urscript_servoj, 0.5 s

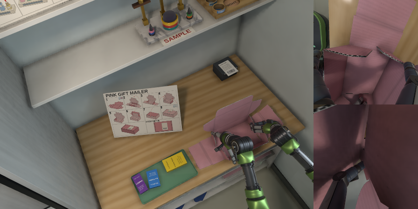R joints -14 9 98 -35 -71 -61, 678 -123 40, 72 28 -64, -17 96 24, 0, tips 0 -6 145, 12 9 146, -12 9 146. L joints -16 17 99 -19 -71 -158, 639 105 61, 15 2 -99, 98 13 15, 126, tips 0 94 133, 12 -97 132, -12 -97 133. Torso joints 537. Base. Camera 181 512 1411, 55 -13 -83, -42 -90 -14
servoj([-0.2376, 0.1633, 1.7064, -0.6122, -1.2321, -1.0732]) # right
rq_move(255) # right
set_thumb([0.000, -0.006, 0.145]) # right
set_index([0.012, 0.009, 0.146]) # right
set_middle([-0.012, 0.009, 0.146]) # right
servoj([-0.2777, 0.3049, 1.7280, -0.3249, -1.2404, -2.7513]) # left
rq_move(0) # left
set_thumb([0.000, 0.094, 0.133]) # left
set_index([0.012, -0.097, 0.132]) # left
set_middle([-0.012, -0.097, 0.133]) # left
set_torso([0.537])
set_base([0.000, 0.000, 0.0000])

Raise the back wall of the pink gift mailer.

servoj([-0.2357, 0.1655, 1.6948, -0.6082, -1.2307, -1.0762]) # right
rq_move(254) # right
set_thumb([0.000, 0.005, 0.141]) # right
set_index([0.012, -0.007, 0.138]) # right
set_middle([-0.012, -0.005, 0.140]) # right
servoj([-0.2733, 0.3338, 1.7099, -0.3176, -1.2754, -2.7552]) # left
set_thumb([0.000, 0.088, 0.137]) # left
set_index([0.012, -0.091, 0.136]) # left
set_middle([-0.012, -0.090, 0.137]) # left
set_base([0.000, 0.000, -0.0001])
